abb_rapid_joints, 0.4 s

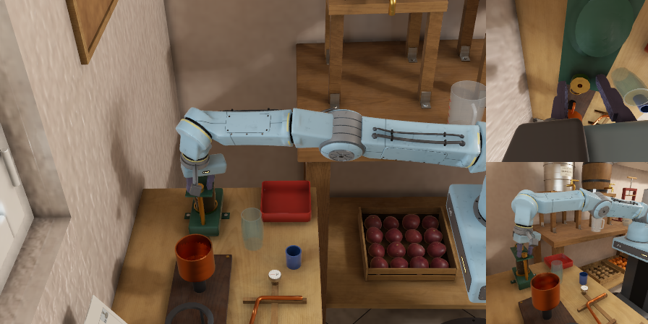R joints -3 77 -28 20 -1 87 37, 827 -32 170, 19 -8 -98, -91 -38 -15, 40. Torso joints 582. Camera 544 1181 1224, 10 -78 -62, -100 -7 -6
MoveAbsJ [-2.8,77.1,-28.2,20.0,-1.4,87.4,36.6], vmax, fine, tool0;
g_MoveTo 40.4;
Set_torso [582.5];

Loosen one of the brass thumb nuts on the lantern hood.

MoveAbsJ [0.0,76.5,-28.8,21.7,7.7,87.1,80.6], vmax, fine, tool0;
